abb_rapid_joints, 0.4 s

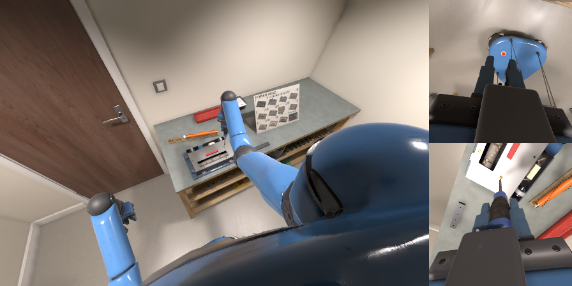R joints 17 40 65 0 -105 -147, 638 -384 1075, 0 0 -100, 77 64 0, 30. L joints 3 -2 114 0 -112 -3, 414 230 1002, 0 0 -100, 0 -100 0, 22. Torso joints 844. Base. Head -27 52. Camera 103 -34 1762, 55 -28 -79, -45 -89 0
T_ROB_R: MoveAbsJ [16.9,40.2,64.8,0.0,-104.9,-147.0], vmax, fine, tool0;
T_ROB_R: g_MoveTo 29.8;
T_ROB_L: MoveAbsJ [2.7,-2.4,114.1,0.1,-111.6,-2.7], vmax, fine, tool0;
T_ROB_L: g_MoveTo 21.8;
Set_torso [843.6];
Set_base [0.0,0.0,0.0];
Set_head [-27.0,52.0];

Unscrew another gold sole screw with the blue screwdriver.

T_ROB_R: MoveAbsJ [16.7,40.8,63.4,-0.1,-104.2,-146.8], vmax, fine, tool0;
T_ROB_R: g_MoveTo 0.1;
T_ROB_L: MoveAbsJ [2.8,-1.9,113.3,0.2,-111.4,-2.8], vmax, fine, tool0;
Set_base [-72.5,-4.5,-1.0];
